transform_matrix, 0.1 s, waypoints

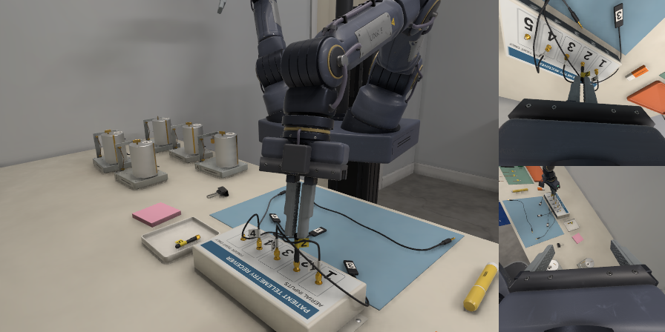R 388 -205 471, 68 43 -59, 71 -58 40, 110. L 712 310 107, 30 8 -95, -26 97 0, 6. Camera 1085 553 346, -72 -62 -32, -65 76 -4
right matrix: 0.170 0.714 0.679 0.388 0.693 -0.577 0.433 -0.205 0.701 0.397 -0.592 0.471; gripper: 0.110
left matrix: -0.920 -0.256 0.296 0.712 -0.244 0.967 0.077 0.310 -0.306 -0.001 -0.952 0.107; gripper: 0.006

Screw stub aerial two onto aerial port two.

right matrix: 0.169 0.713 0.680 0.388 0.693 -0.577 0.433 -0.205 0.701 0.398 -0.592 0.471
left matrix: -0.855 0.439 0.276 0.712 0.417 0.899 -0.137 0.310 -0.308 -0.002 -0.951 0.106; gripper: 0.004
